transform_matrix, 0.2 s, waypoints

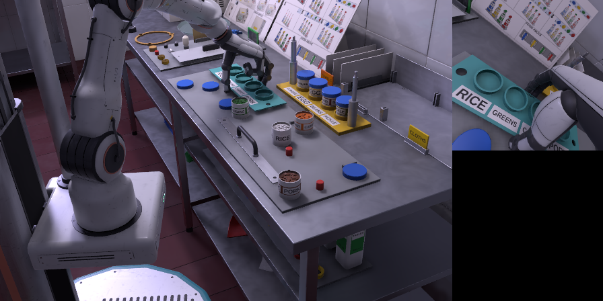R 433 563 27, 0 0 -100, 92 39 0, 106, tips 21 2 177, 34 129 179, 9 129 178, -14 57 92, -30 56 83. Camera 378 -976 722, -1 85 -53, 100 -2 -5
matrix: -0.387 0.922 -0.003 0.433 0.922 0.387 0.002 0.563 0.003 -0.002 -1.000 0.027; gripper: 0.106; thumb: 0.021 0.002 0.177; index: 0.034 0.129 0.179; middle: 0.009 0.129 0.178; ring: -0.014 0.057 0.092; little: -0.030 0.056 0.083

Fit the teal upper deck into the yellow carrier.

matrix: -0.387 0.922 -0.001 0.433 0.922 0.387 0.003 0.564 0.003 0.001 -1.000 0.030; gripper: 0.090; thumb: 0.022 0.027 0.176; index: 0.033 0.117 0.179; middle: 0.009 0.119 0.177; ring: -0.014 0.057 0.088; little: -0.029 0.056 0.079
